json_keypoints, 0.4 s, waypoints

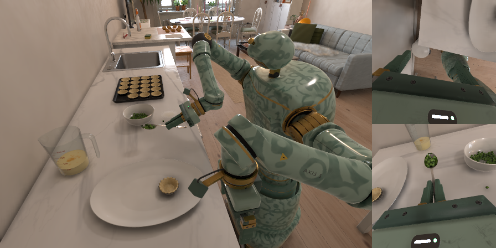R 563 19 84, 89 7 -44, 9 -100 2, 7. L 449 448 123, -6 0 -100, 0 -100 0, 110. Camera 586 690 547, -11 -82 -57, -99 15 -3
{"right": {"points": [456.1, 10.9, 137.1, 562.1, 33.0, 83.5, 564.5, 5.7, 84.0]}, "left": {"points": [455.8, 447.6, 242.6, 448.8, 382.7, 122.8, 448.5, 512.7, 122.9]}}

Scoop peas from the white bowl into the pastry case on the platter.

{"right": {"points": [430.3, 64.4, 131.9, 523.5, 114.0, 74.1, 531.3, 95.6, 74.2]}, "left": {"points": [455.6, 447.7, 242.6, 448.7, 382.7, 122.8, 448.4, 512.7, 122.8]}}
